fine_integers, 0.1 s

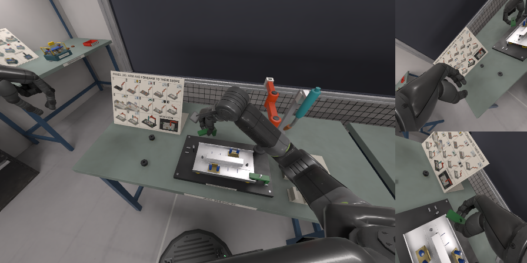R 465 -111 190, 0 0 -100, 97 25 0, 16, tips 15 30 124, 24 61 125, 6 61 125, -10 43 56, -22 42 51. L 451 359 371, 0 0 -100, -82 57 0, 12, tips 15 -33 125, 24 -60 126, 6 -61 125, -10 -40 66, -22 -39 60. Base. Head -9 47. Camera 73 -10 616, 67 -11 -73, -15 -99 0
46511,-11073,18998,19178,24859,-71,1622,1535,2982,12398,2396,6091,12483,631,6118,12509,-1005,4275,5593,-2198,4197,5089,45143,35913,37102,-14496,27845,-27,1243,1476,-3305,12481,2384,-6036,12554,628,-6060,12480,-968,-3993,6597,-2154,-3880,5985,0,0,0,-1554,8193

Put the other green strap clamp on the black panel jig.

46534,-11005,19047,19186,24864,-45,132,1634,5682,11398,2173,4853,12049,543,4902,11901,-1017,4302,5582,-2162,4197,5083,45177,35989,37064,-14495,27850,-13,1228,1479,-3330,12475,2382,-6041,12553,627,-6065,12478,-971,-3985,6597,-2118,-3894,5902,669,2232,855,-1554,8191
